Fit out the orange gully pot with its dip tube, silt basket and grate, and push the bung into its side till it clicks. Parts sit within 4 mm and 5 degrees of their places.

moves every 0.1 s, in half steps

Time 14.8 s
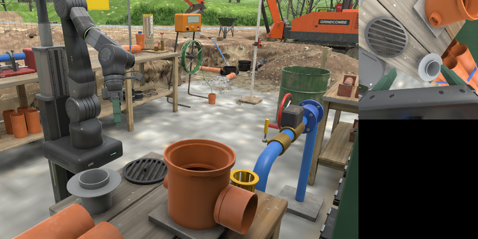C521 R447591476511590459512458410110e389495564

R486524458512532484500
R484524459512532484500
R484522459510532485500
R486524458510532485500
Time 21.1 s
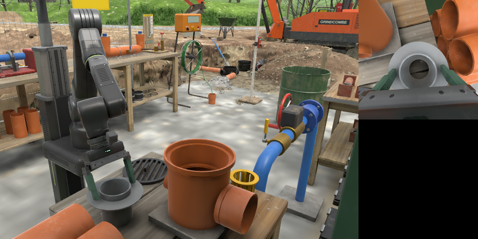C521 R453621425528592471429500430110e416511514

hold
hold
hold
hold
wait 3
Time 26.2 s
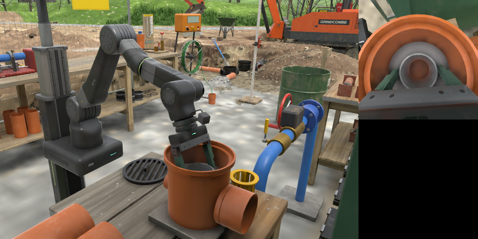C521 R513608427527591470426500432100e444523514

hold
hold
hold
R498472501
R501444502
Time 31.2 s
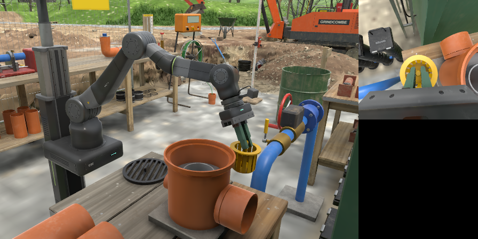C521 R552596452531588464427498432012e461530527

R491392496498506501500
R488394493500506500500
R482394488500508500500
R469400480500510500500
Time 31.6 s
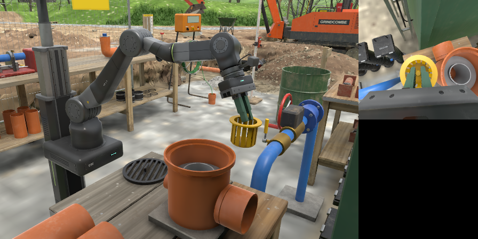C521 R549574450529588463423498436012e458527528

R454412471499510498500
R434438456499510498500
R419468448499510498500
R411498444502508499500
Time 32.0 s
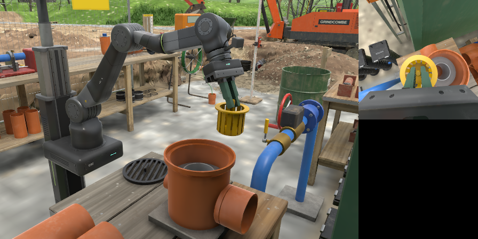C521 R534563440528588461419499442012e451523526

R411518444500508500500
R416532447499508498500
R424540453499506498500
R439552461498506499500
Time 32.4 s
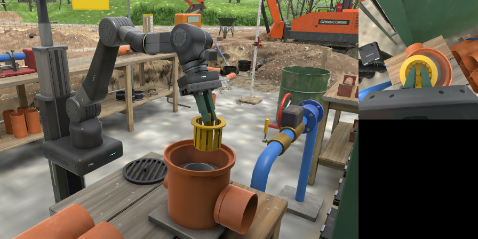C521 R517571429527587459416500445012e441517523

R457560473
R476558488500502500500
R491544498
R499524502
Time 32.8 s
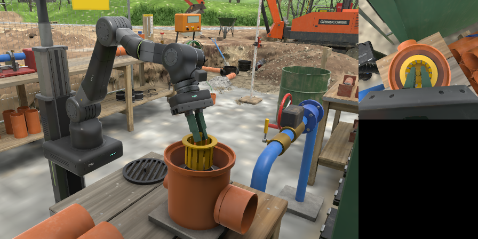C521 R513582426526587459415500447012e439517521

hold
hold
hold
R499504502
R499514502
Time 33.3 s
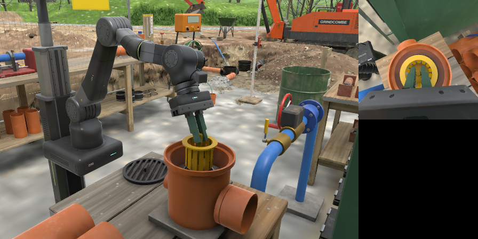C521 R513583426526587459415500447012e440517521

R499526502
R499534502
R499546502
R498554501
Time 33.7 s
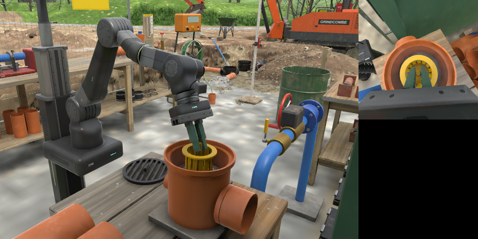C521 R513591426526587459415500447012e441518520

R498556501
R499550502
R499538502
R499526502
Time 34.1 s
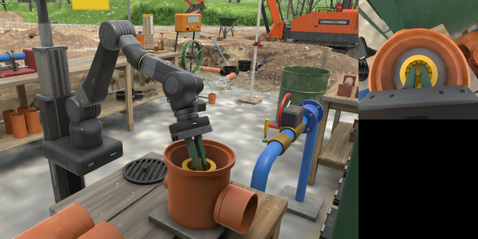C521 R513602426526587459415500447012e443520518

R499514502
R499508502498500501522
hold
R498502501500500500500
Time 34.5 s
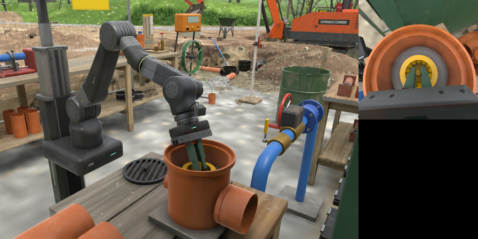C521 R513604426526587458415500447012e443521518

hold
hold
hold
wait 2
R499472502
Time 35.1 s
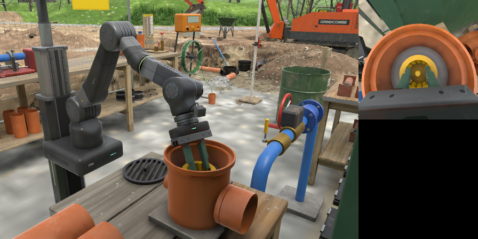C521 R513605426526587458415500447034e443521518

R497446503
R493420510500504500500
R484414523500508500500
R466430549502516501500
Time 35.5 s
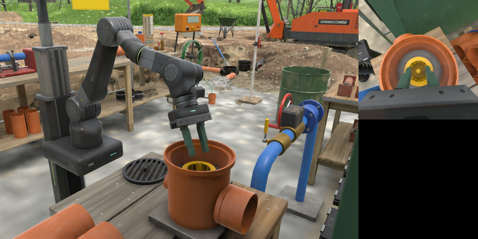C521 R512590428525587457414500449034e439516522

R450460572505524503500
R441486585505526503500
R438502588503526503500
R438512590503524503500
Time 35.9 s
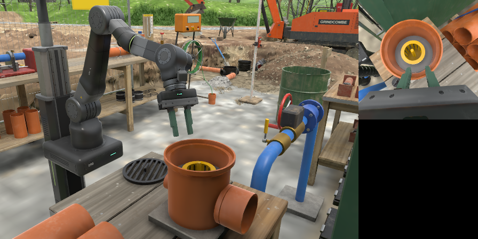C521 R500585445515589456406499466034e429507534

R438516590503524503500
R438516588502522501500
R438518588501520502500
R440518588498518501500
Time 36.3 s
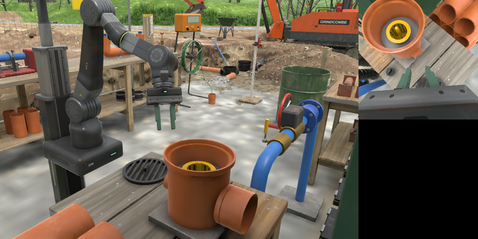C521 R486589464507589455402498482034e419500546

R441520587498518501500
R440530583496518499500
R443542578496516499500
R453560567496516499500
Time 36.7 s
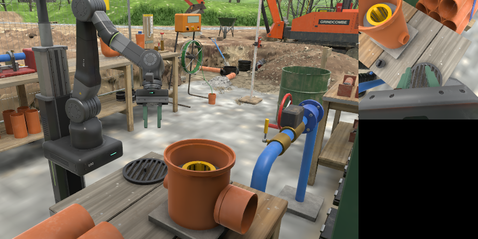C521 R475594480502588452400498493034e409497555

R461576555496518499500
R474592534496518499500
R486600516498518501500
R493602506502518499500
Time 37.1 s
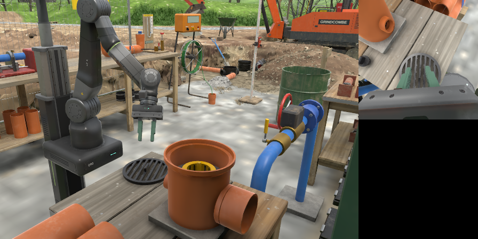C521 R468612490496586449400499506034e417499553

R497596503501518498500
R498574501501514498500
R499552502503510497500
R499526502
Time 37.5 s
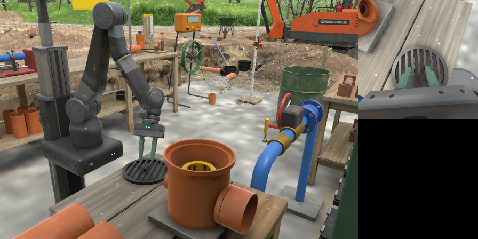C521 R468631491490587451402500518034e431505547

hold
hold
hold
R498514501500502500500
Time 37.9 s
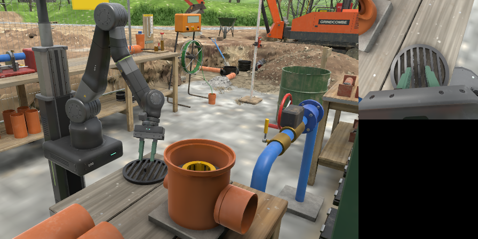C521 R468632491491587451402500519034e432505546

R498530501
R498536501500502500500
R498530501
R498518501
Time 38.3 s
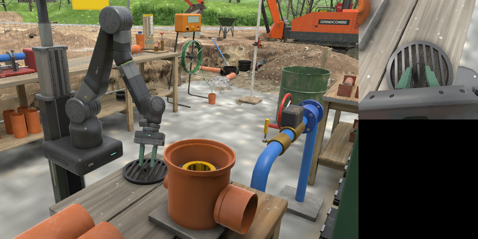C521 R468639491490587451402500520034e438508544

hold
hold
R499498502500500500466
hold
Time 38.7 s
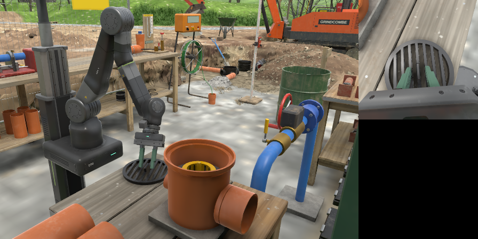C521 R468640491490587451402500520034e439509543

R500498500
hold
hold
hold
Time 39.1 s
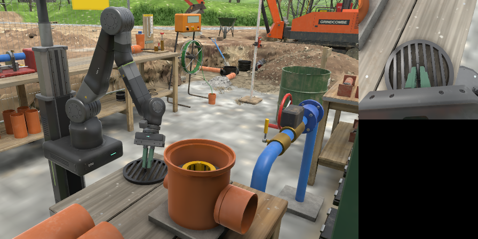C521 R468640491490587451402500520009e439509543

hold
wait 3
R498474501
R499446498498500501500
R501418496494498502500
